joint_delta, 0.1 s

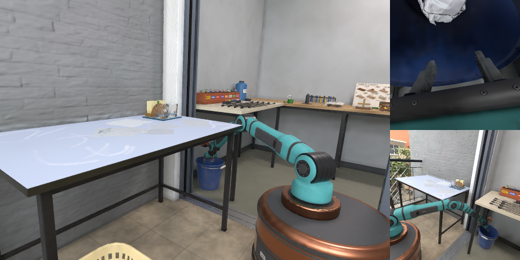R joints 38 75 52 0 18 0, 986 -729 264, 44 -35 -83, 62 79 0, 70. Base. Camera 30 1199 1015, 49 -85 -20, -86 -51 4

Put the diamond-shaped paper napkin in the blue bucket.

R500481529500490500500 B500500500
